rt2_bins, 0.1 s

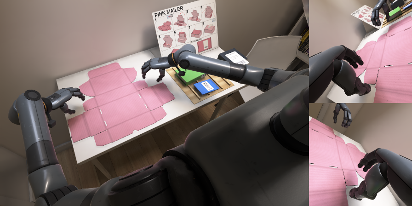R 611 -63 858, 19 27 -94, 55 77 33, 59, tips 17 9 124, 27 84 125, 6 84 125, -16 84 121. L 618 320 865, 18 -27 -94, -53 78 -33, 55, tips 17 -13 124, 27 -83 125, 6 -86 125, -16 -84 121. Base. Camera 50 225 1501, 52 -28 -81, -48 -88 0

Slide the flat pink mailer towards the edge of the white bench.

0 138 132 124 133 125 128 109 128 121 128 128 131 128 128 128 128 128 128 128 137 124 123 123 126 128 127 128 121 127 128 132 127 128 129 127 128 128 128 128 128 128
